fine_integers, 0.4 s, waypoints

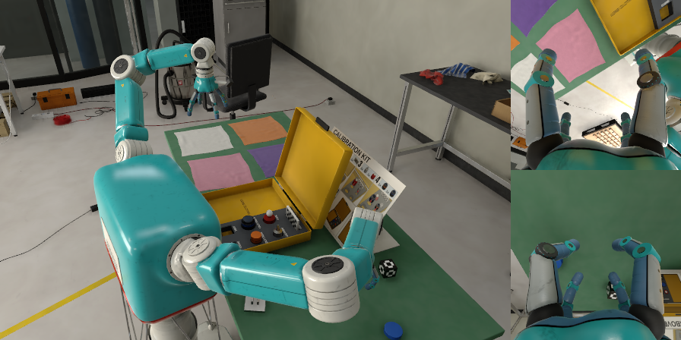R 427 -394 106, 0 1 -100, 82 57 0, 64, tips 0 -39 123, 39 0 123, 0 38 123, -38 0 123. L 349 334 357, 0 0 -100, 0 -100 0, 126, tips 0 73 123, 73 0 123, 0 -73 123, -73 0 123. Base. Camera -164 -861 952, 42 71 -56, 86 -52 -1
42712,-39365,10588,-14537,-27767,-89,6365,0,-3868,12317,3864,0,12290,0,3837,12335,-3839,0,12309,34936,33371,35748,31404,8,-20,12610,0,7272,12312,7280,0,12308,0,-7280,12308,-7279,0,12308,0,0,0

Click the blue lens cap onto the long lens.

45223,-47043,9788,-14555,-27790,-55,6724,0,-4000,12319,3989,0,12292,0,3985,12337,-3987,0,12310,34969,33357,35746,31406,10,-14,12610,0,7273,12311,7281,0,12308,0,-7280,12308,-7279,0,12308,0,-2,5
